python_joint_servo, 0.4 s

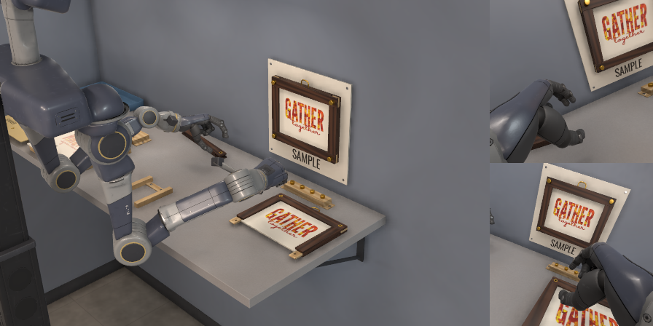R joints 11 11 21 101 52 -67 -33, 537 -263 1032, 44 41 -80, 87 1 49, 27, tips 15 17 124, 15 76 125, 6 43 74, -10 40 66, -21 39 60. L joints 2 21 -11 86 24 -40 2, 630 57 1016, 40 -42 -81, -88 6 -47, 53, tips 15 -14 124, 24 -81 126, 7 -82 125, -10 -40 66, -21 -39 60. Torso joints 689. Base. Camera -635 -1468 1964, 60 66 -46, 73 -68 -3
right.servo_j([0.189, 0.197, 0.374, 1.755, 0.901, -1.172, -0.582])
right.gripper.move(0.027)
right.move_thumb(0.015, 0.017, 0.124)
right.move_index(0.015, 0.076, 0.125)
right.move_middle(0.006, 0.043, 0.074)
right.move_ring(-0.010, 0.040, 0.066)
right.move_little(-0.021, 0.039, 0.060)
left.servo_j([0.026, 0.371, -0.196, 1.495, 0.412, -0.699, 0.034])
left.gripper.move(0.053)
left.move_thumb(0.015, -0.014, 0.124)
left.move_index(0.024, -0.081, 0.126)
left.move_middle(0.007, -0.082, 0.125)
left.move_ring(-0.010, -0.040, 0.066)
left.move_little(-0.021, -0.039, 0.060)
torso.move(0.689)
base.move(0.000, 0.000, 0.000)

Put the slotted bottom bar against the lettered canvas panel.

right.servo_j([0.189, 0.197, 0.374, 1.756, 0.901, -1.172, -0.582])
right.move_thumb(0.016, 0.017, 0.124)
left.servo_j([0.195, 0.615, -0.171, 1.227, 0.626, -0.954, -0.192])
left.gripper.move(0.045)
left.move_thumb(0.015, -0.016, 0.125)
left.move_index(0.024, -0.076, 0.126)
left.move_middle(0.007, -0.077, 0.125)
